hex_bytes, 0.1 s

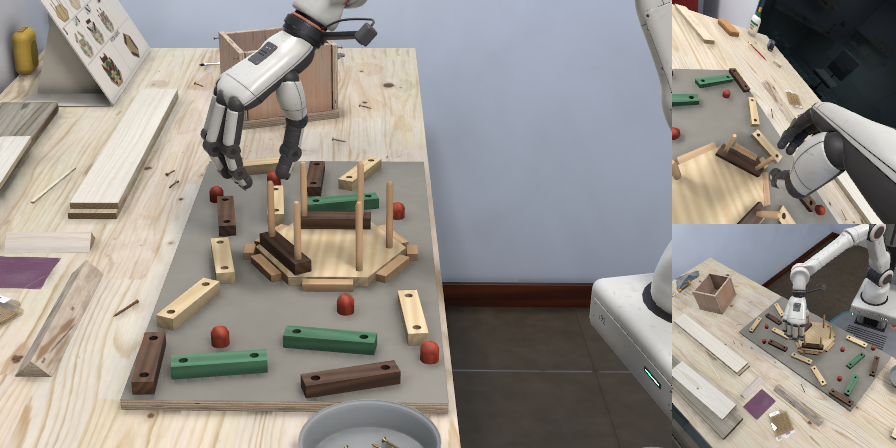R -110 591 1481, 0 100 -1, -89 0 -45, 39, tips 21 36 176, 29 97 178, 6 97 178, -18 98 173, -39 101 155. Base. Camera 736, 0 42 91, 100 1 0

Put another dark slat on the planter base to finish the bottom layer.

6E382987D7FF7F3886B53800800800800800800800800800800800800800800800800800800
